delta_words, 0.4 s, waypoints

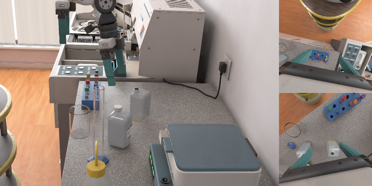R -52 495 1169, 21 98 -6, 24 1 97, 110. L -268 416 1353, 0 100 0, -8 0 100, 110. Camera 672, 2 43 90, 100 -6 0

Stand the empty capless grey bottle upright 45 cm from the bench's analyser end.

R right 47 down 26 away 25 cw 5 tipright 3 L right 0
